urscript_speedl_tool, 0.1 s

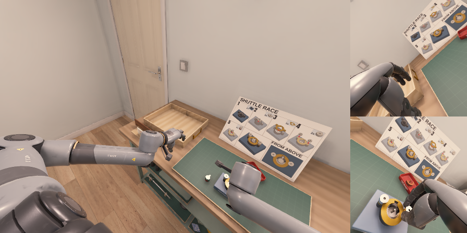R 280 565 294, -1 100 -1, 80 1 60, 11, tips 18 33 123, 24 58 124, 6 63 124, -14 43 56. L 9 516 483, 13 94 32, -64 32 -70, 69, tips 16 -4 124, 27 -89 125, 6 -89 125, -13 -40 67. Camera 1440, 0 58 82, 100 0 0

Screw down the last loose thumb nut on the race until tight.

speedl(in_tool([-0.002, -0.007, 0.005, 0.05, 0.02, -0.31]), a=5) # right
rq_move(218) # right
set_thumb([0.000, -0.022, 0.004]) # right
set_index([0.001, 0.021, -0.005]) # right
set_middle([0.000, 0.000, 0.000]) # right
set_ring([0.000, 0.000, 0.000]) # right
speedl(in_tool([0.000, 0.000, 0.000, 0.00, 0.00, 0.00]), a=5) # left
rq_move(71) # left
set_thumb([0.000, 0.000, 0.000]) # left
set_index([0.000, 0.000, 0.000]) # left
set_middle([0.000, 0.000, 0.000]) # left
set_ring([0.000, 0.000, 0.000]) # left
